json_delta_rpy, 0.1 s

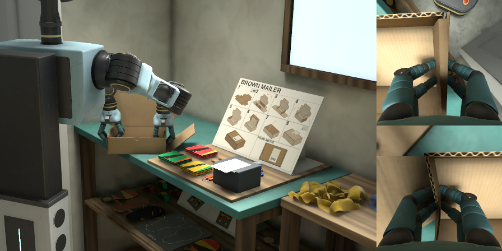R 566 -153 870, 0 0 -100, -38 92 0, 0, tips 18 -7 130, 19 5 129, -19 6 130, -19 -7 130. L 498 44 880, 3 -5 -100, -34 94 -5, 12, tips 19 17 129, 19 -12 126, -19 -10 126, -19 18 130. Base. Camera -1335 -969 1561, 90 34 -28, 35 -93 2

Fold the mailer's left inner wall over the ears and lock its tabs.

{"left": {"position": {"x": 0.1, "y": 0.3, "z": -0.4}, "grip": 0.00, "middle": {"middle_x": 0.0, "middle_y": -1.6, "middle_z": 0.9}}}
